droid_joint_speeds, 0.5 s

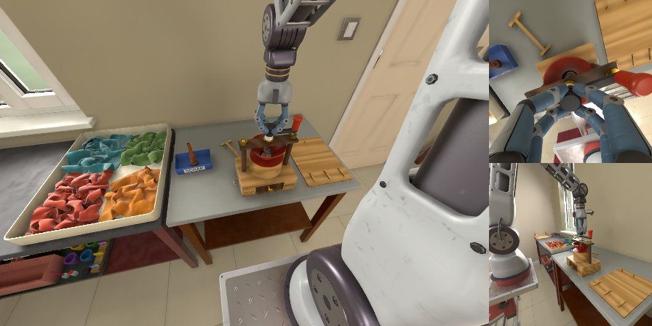R joints 0 9 117 0 55 109, 730 -2 268, 0 0 -100, -32 -95 0, 5, tips 19 -10 145, 18 11 146, -18 12 146, -18 -11 146. Torso joints 372. Camera 304 174 583, 67 -14 -73, -21 -98 0

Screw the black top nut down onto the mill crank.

[0.00, 0.00, 0.00, 0.00, 0.00, 1.90, 1.00, 0.000, 0.000, 0.000, 0.000, 0.000, 0.000, 0.000, 0.000, 0.000, 0.000, 0.000, 0.000, 0.000]
